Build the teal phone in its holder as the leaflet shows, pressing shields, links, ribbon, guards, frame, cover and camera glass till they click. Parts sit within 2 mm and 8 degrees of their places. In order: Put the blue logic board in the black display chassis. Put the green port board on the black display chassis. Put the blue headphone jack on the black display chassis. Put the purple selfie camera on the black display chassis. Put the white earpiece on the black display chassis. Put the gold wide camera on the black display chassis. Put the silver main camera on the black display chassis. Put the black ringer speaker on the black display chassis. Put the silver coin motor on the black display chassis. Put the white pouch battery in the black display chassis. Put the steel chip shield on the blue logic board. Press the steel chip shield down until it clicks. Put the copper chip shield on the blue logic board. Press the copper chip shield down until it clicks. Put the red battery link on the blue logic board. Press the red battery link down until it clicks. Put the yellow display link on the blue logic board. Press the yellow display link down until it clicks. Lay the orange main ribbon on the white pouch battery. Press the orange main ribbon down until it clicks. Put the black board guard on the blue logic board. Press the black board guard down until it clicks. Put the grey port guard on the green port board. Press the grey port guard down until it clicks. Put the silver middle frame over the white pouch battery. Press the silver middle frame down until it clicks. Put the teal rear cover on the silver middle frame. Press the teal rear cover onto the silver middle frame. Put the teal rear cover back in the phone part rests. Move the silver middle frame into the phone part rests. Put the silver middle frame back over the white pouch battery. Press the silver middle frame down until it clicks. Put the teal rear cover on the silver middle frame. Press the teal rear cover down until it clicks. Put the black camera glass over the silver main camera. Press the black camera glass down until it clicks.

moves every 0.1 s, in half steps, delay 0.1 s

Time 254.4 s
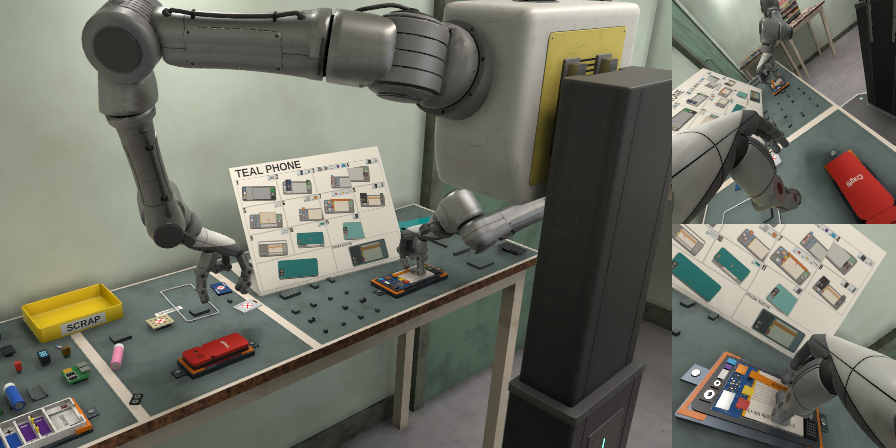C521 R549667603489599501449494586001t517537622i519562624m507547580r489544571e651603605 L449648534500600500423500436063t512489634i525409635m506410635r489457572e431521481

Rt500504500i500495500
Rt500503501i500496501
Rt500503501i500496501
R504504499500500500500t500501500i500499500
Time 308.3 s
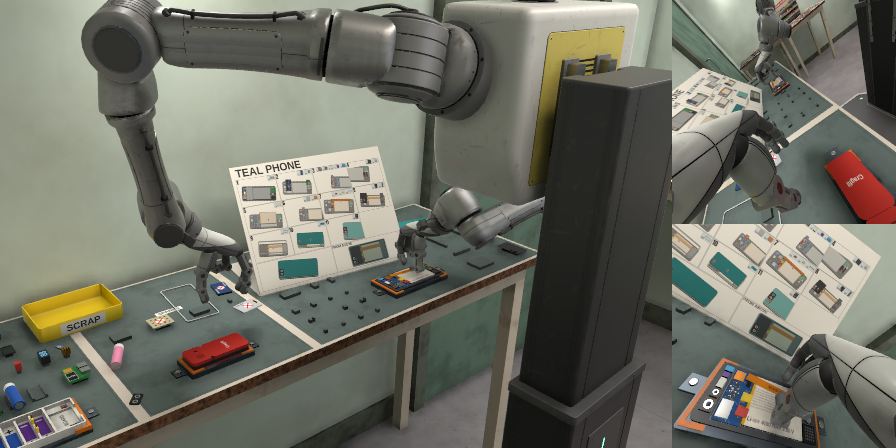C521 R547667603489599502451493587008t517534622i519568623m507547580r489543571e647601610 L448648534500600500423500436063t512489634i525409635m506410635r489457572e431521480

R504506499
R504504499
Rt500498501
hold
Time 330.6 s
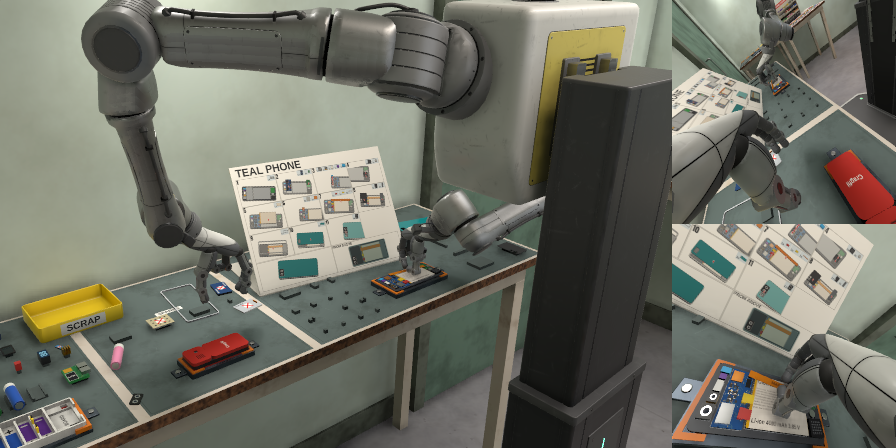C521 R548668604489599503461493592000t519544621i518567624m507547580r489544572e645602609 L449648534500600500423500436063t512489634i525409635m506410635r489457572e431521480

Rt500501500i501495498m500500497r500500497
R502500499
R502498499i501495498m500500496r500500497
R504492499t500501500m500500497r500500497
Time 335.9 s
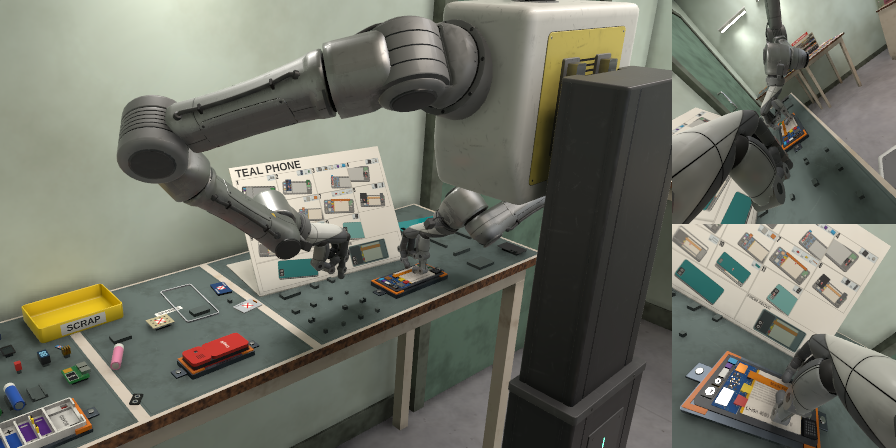C521 R549666603488599495446498584007t517534622i518568624m507547576r489543571e650595615 L510651567523596519426530439000t523452587i518448635m507453580r489456571e438562485

R509488501500498494500t500498500m500500502 L582512569509500489500
R521490508498492486500t499496500i499503500m500500502 L581524567510500491500
R531492513494488481500m500500502 L571532560510498491500
R536492514492486480500 L553532542508498493500
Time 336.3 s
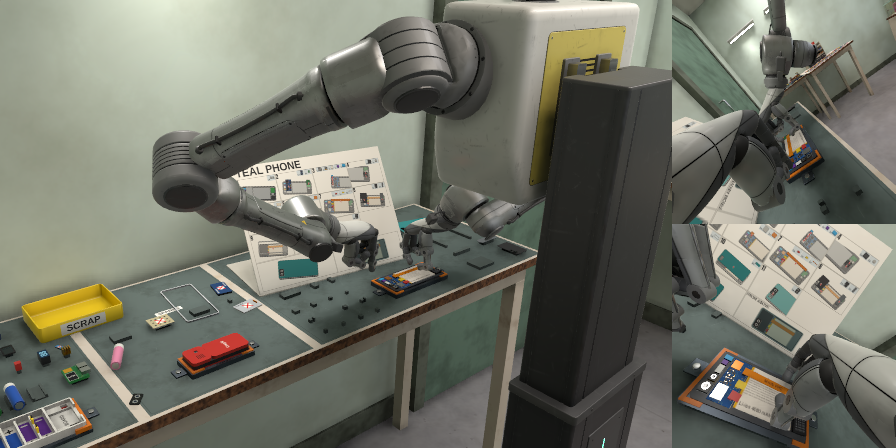C521 R553664604496600493442503582012t516530622i518571624m507547579r489543571e650591618 L526655581530592524429539441000t523452587i518448635m507453580r489456571e447578494

R533494511492488481500t500499500 L533528526507500496500
R528494508493490483500e497462530 L518518511
R521494506496492487500 L507510504
R512494505497494490500
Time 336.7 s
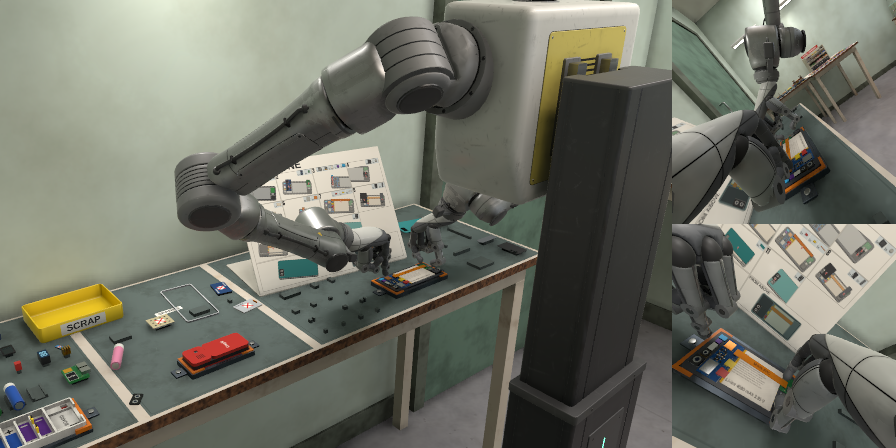C521 R560663606508599488438514577014t516529622i518572624m507547580r489543571e651584624 L532660585532591526430542442000t523452587i518448635m507453580r489456571e452584496

R506498500
L499498498
hold
hold
hold
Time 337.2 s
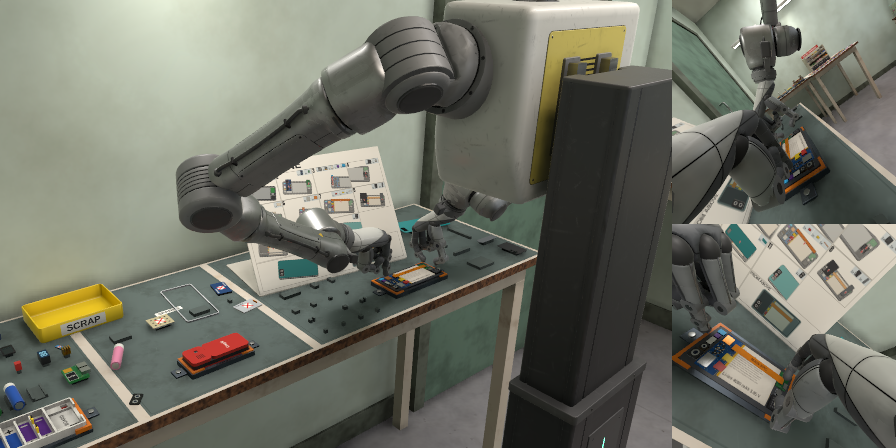C521 R561663607510599487437516576014t516529622i518572624m507547580r489543571e651583625 L531660585532591527430542442000t523452587i518448635m507453580r489456571e452584496

hold
hold
hold
R499498496
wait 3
R492500494 L510504505501498498500
R480500489 L521512513
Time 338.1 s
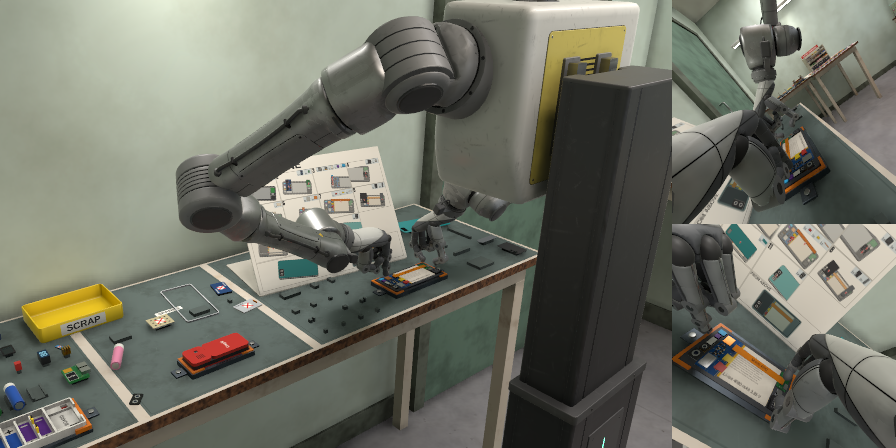C521 R559663606510599487437516576014t516529622i518572624m507547580r489543571e650583624 L533661586533591527431542442000t523452587i518448635m507453580r489456571e453585496

R468502476 L523516514
R460502466 L519516513
R465502467 L511514507
R473500475e464518498 L507512502
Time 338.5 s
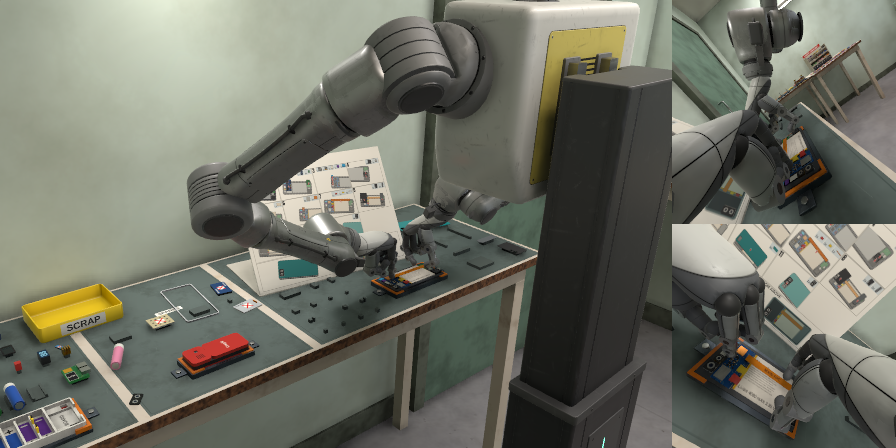C521 R553664601510599487437516576014t516529622i518572624m507547580r489543571e643589623 L536664589533590527431543442000t523452587i518448635m507453580r489456571e457589499

R485500484e475510501 L501510498
R491500490 L501506498
L501504498
L501504498
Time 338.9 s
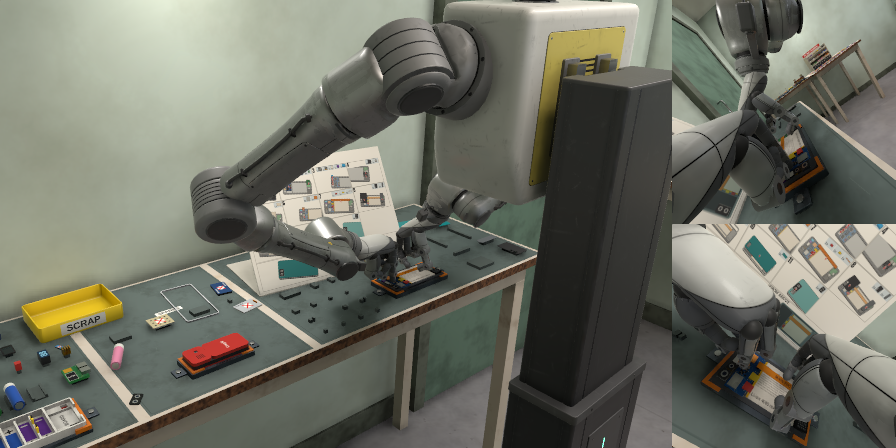C521 R550664599510599487437516576014t516529622i518572624m507547580r489543571e640591623 L536665589533590527431543442000t523452587i518448635m507453580r489456571e458590499

L499504498
L499506498i500501500
hold
hold
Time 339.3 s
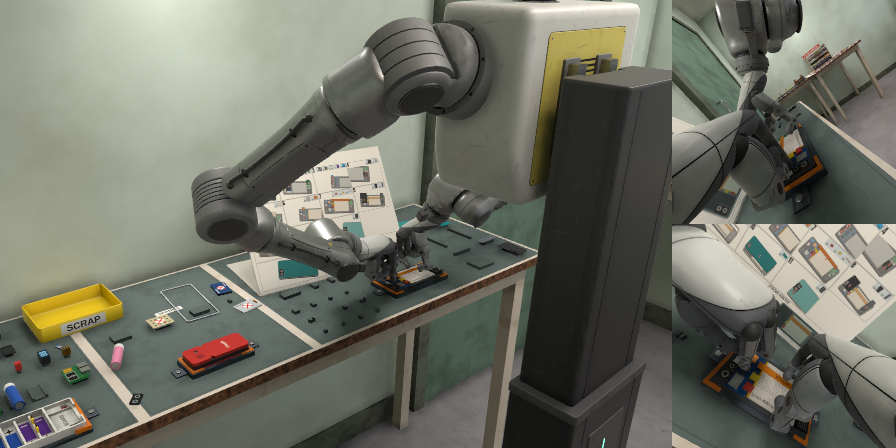C521 R551664599510599487437516576014t516529622i518572624m507547580r489543571e640591623 L536666589533590528431543442000t523452587i518447635m507453580r489456571e458590499

hold
hold
Li500502499
hold
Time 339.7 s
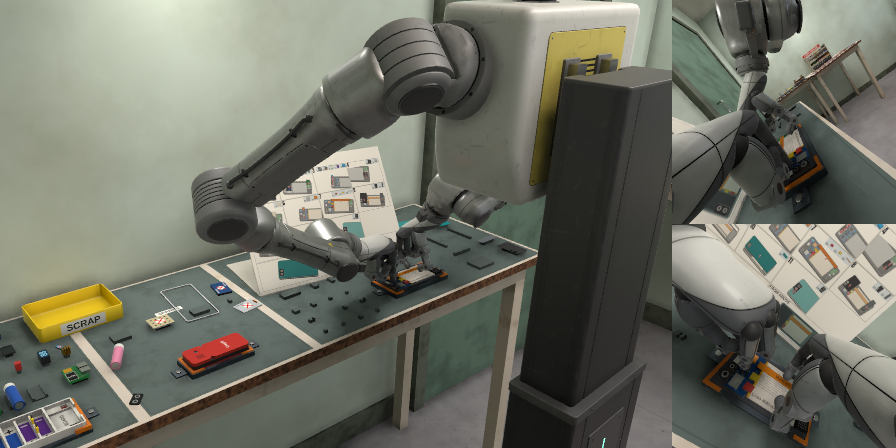C521 R550664599510599487437516576014t516529622i518572624m507547580r489543571e640591623 L536666589533590528431543442000t523452587i518447635m507453580r489456571e458590499

Li501503499
Li501505498
hold
Li500504499
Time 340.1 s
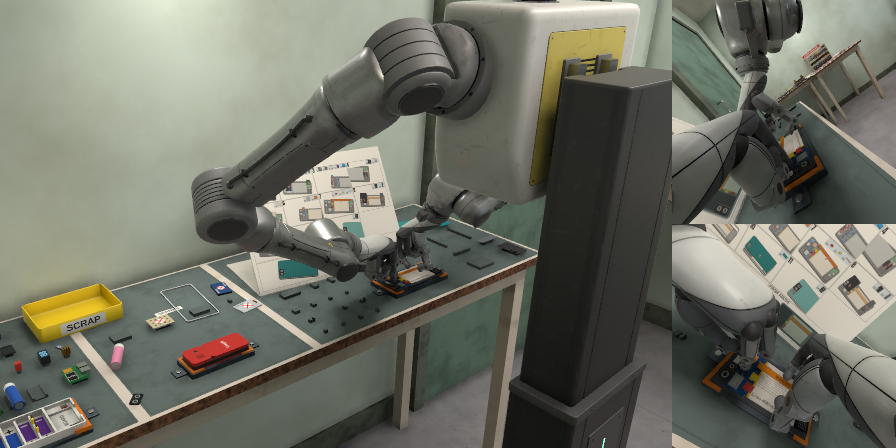C521 R551664599510599487437516576014t516529622i518572624m507547580r489543571e640591623 L536666589533590528431543442000t523452587i519447635m507453580r489456571e458590499

Li501505499
Li501505498
Li501503499
Li500501500
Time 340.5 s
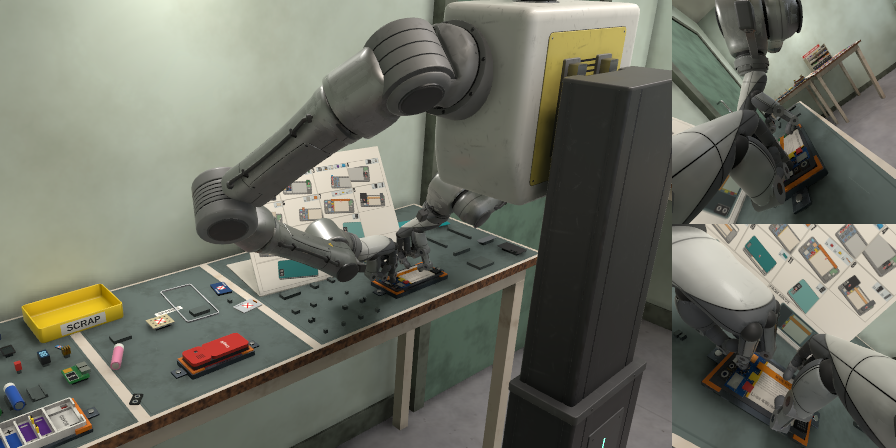C521 R551664599510599487437516576014t516529622i518572624m507547580r489543571e640591623 L536666589533590528431543442000t522453587i519450634m507453580r489456571e458590499

R499502498 L499508496
R499504498 L499512496
R499506498 L499516496
R499506498 L499520496
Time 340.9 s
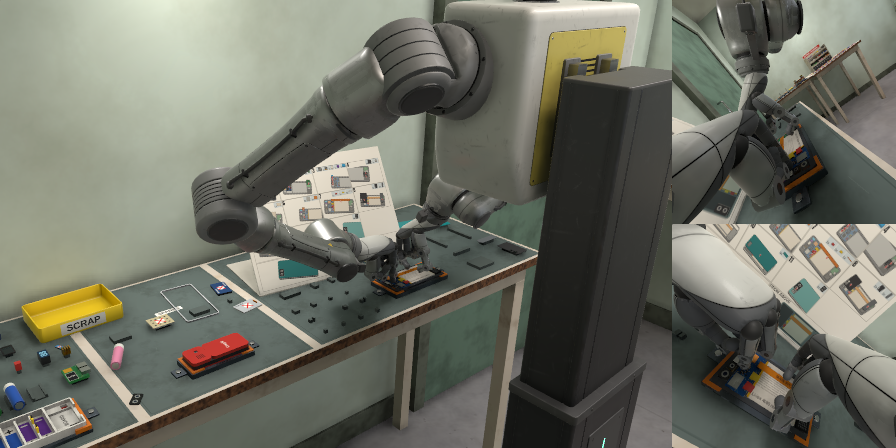C521 R550665599510599487437516576014t516529622i518572624m507547580r489543571e640591622 L536666589533590528431544442000t522452587i519448635m507453580r489456571e458590499

R502506499 L499522496
R502506499 L499524496
R500506500 L499524498i500504498
R500508500 Li501505498
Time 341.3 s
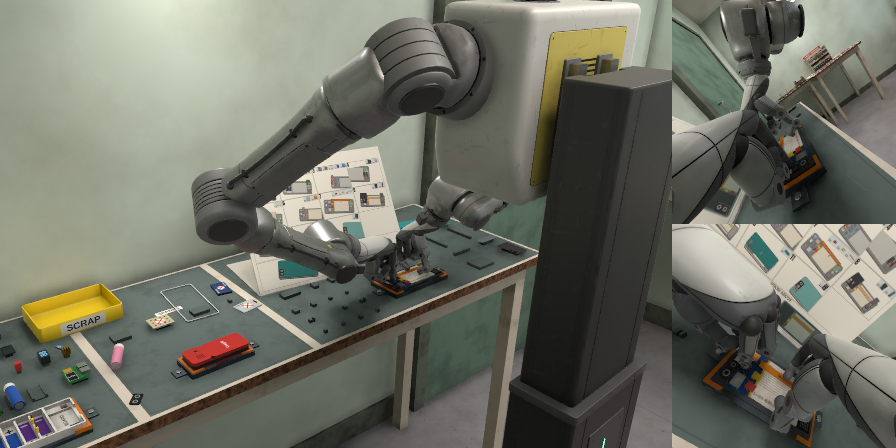C521 R550666599510599488437516576013t516529622i518571623m507547580r489543571e640592622 L536666588534590528431544443000t522452587i518446635m507453580r489456571e458590499

R502510499
R504512499 Li501509497
R504514499
R504514499i499503502
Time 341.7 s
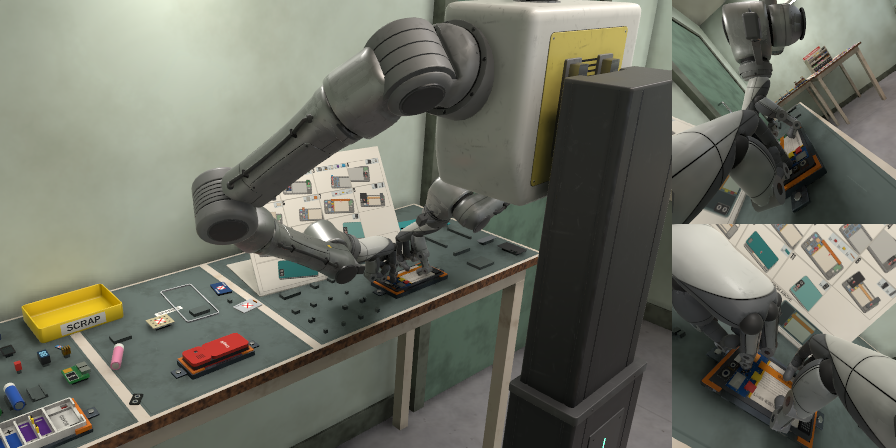C521 R550667600509599488437515576012t516529622i518569621m507547580r489543571e640592622 L536666588534590528431545443000t522452587i518446635m507453580r489456571e458590499

R506516498 Li501507497
R507516496i499504504 L499524498
R507516496i499505505 Li501507497
Ri498506506 Li501505498
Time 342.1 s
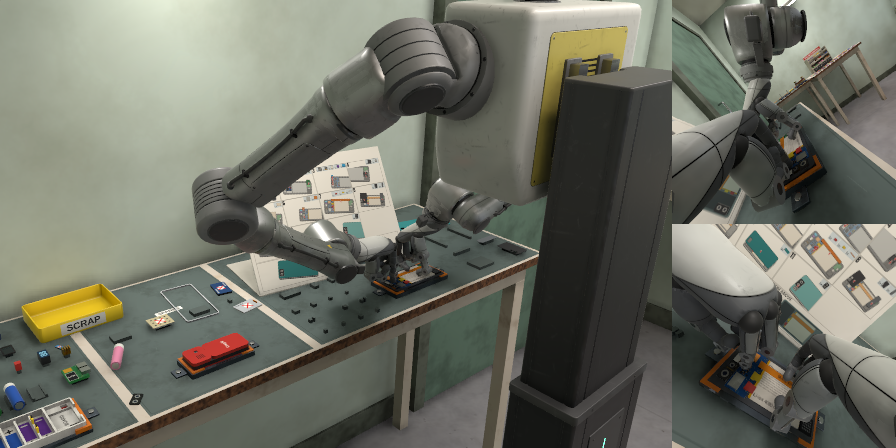C521 R550667600509599488437515576012t516529622i518569621m507547580r489543571e641592621 L536666588534589528431545443000t522452587i518446635m507453580r489456571e458590499

Ri498507506 Li501504499
Ri498508506 Li501505498
Ri498509507 Li501506498
Ri498510507 Li501509496
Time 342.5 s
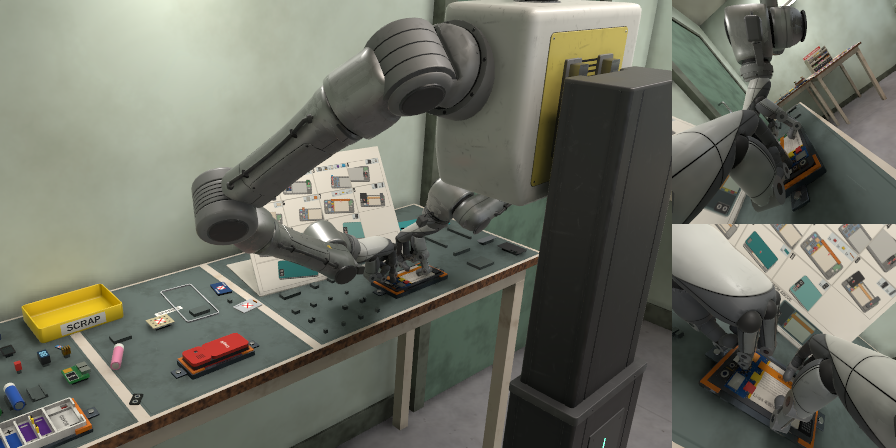C521 R550667600509599488437514576012t516529622i518569621m507547580r489543571e641592621 L536666588534589528431545443000t522452587i518445635m507453580r489456571e458590499

Ri498511507 Li502511496
hold
Ri497512507 Li502511496
Ri497513507 Li502510496
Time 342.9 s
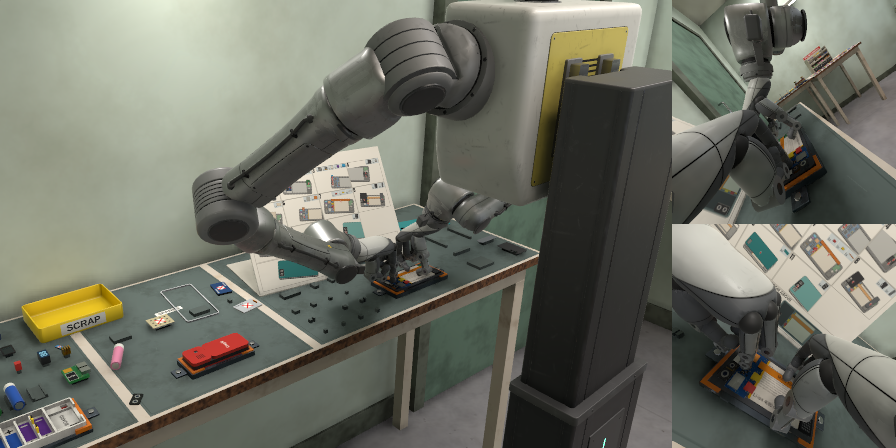C521 R550667600509599488437514576012t516529622i518569622m507547580r489543571e641592621 L536666588534589529431545443000t522452587i518446635m507453580r489456571e458590499

Ri497514507 Li502512495
hold
Ri497515507 Li502513495
Li502513494
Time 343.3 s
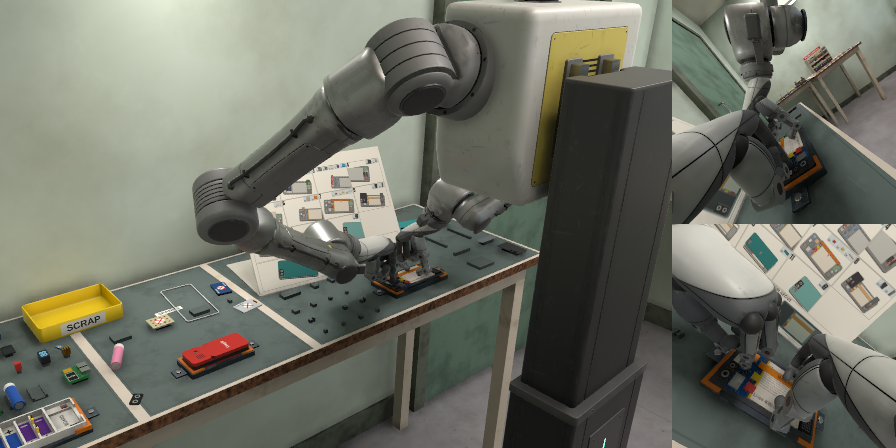C521 R550667599508599488437514576012t516529622i518569622m507547580r489543571e641592621 L536666588534589529431545443000t522452587i518447635m507453580r489456571e458590499

R506518498 Li503514494
R506514498i497516507
R505510496 Li502513494
R505508496 Li497514493
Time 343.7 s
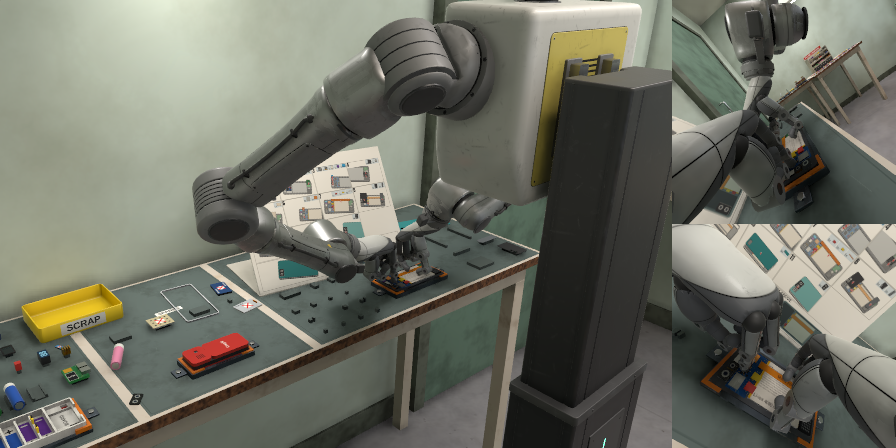C521 R550667599509599488437515576013t516529622i518570623m507547580r489543571e641592621 L536666589535589528432545442000t522452587i524449635m507453580r489456571e458590499

R504506499i497516506
R502506499i497515505 Li502514494
R502504501499500496500i498514504 Li502513494
R502502501i498513503 Li503514494
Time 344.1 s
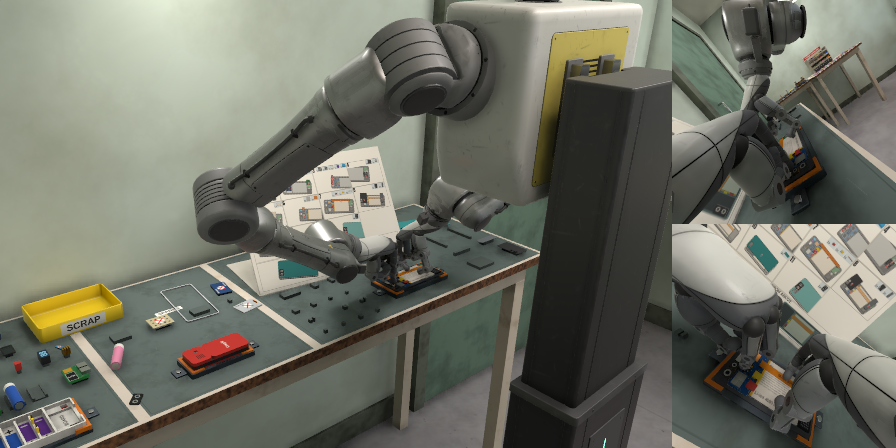C521 R550665599509599488437515576015t516529622i517575626m507547580r489543571e640592622 L536666588535589528431545443000t522452587i519451633m507453580r489456571e458590499

R502500501i498510502 Li502511495
R501498502i498508501
R501496502i499505501 Li502509495
R500494500i500501500 Li501509495
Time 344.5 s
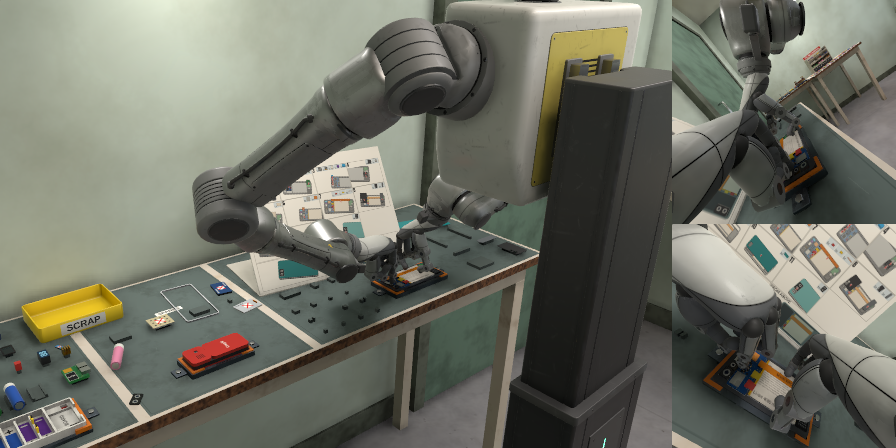C521 R551665599510599488437516576019t516529622i516582627m507547580r489543571e640592622 L536666589534590528431544442000t522452587i521451634m507453580r489456571e458590499

R500492500i500497499
Ri501492497
Ri502491497 Li500509496
Ri501493498
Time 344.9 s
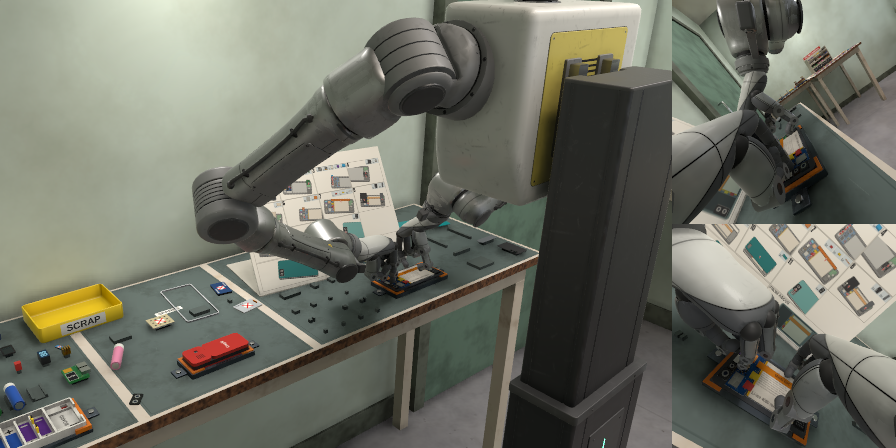C521 R551664599510599488437516576015t516529622i517576625m507547580r489543571e640591622 L536666589534590528431544443000t522452587i519451633m507453580r489456571e458590499

Ri501496499
Li502510495
Li502511495
hold
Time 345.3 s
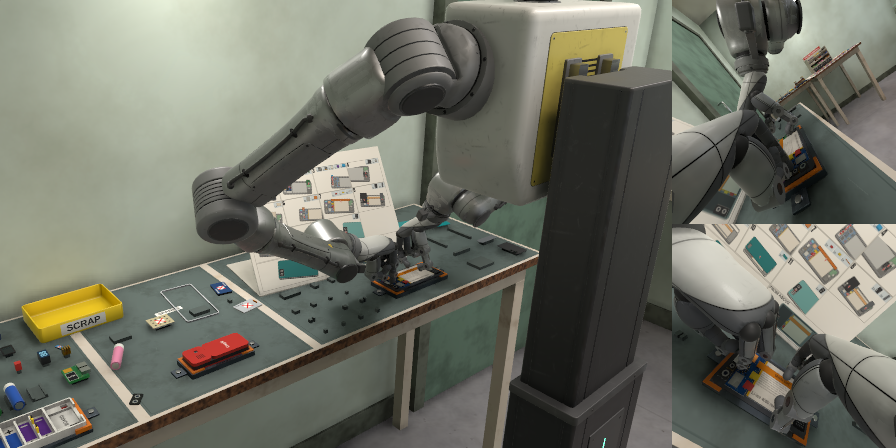C521 R551664599511599488437516576014t516529622i518572624m507547580r489543571e640591622 L536666589534590528431544443000t522452587i519451633m507453580r489456571e458590499

hold
hold
hold
Li501512494
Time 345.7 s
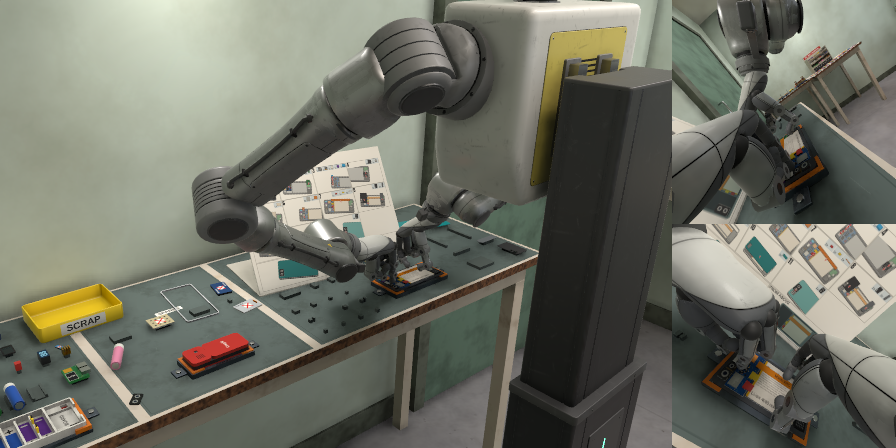C521 R551664599511599488437516576014t516529622i518572624m507547580r489543571e640591622 L536665589534590528431544442000t522452587i521451633m507453580r489456571e458590499

Li500511495
Li501510495
hold
hold
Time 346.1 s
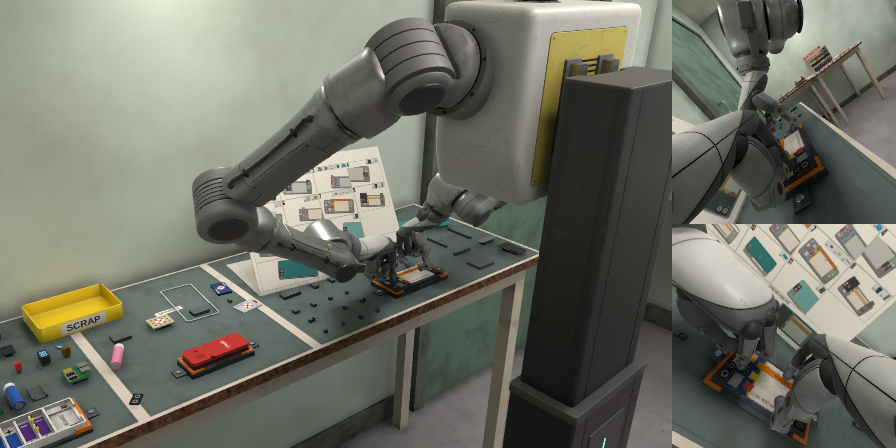C521 R551664599511599488437516576014t516529622i518572624m507547580r489543571e640591622 L536665589535590528431544442000t522452587i521452633m507453580r489456571e458590499

Li501511495
hold
Li503512494
Li502509495
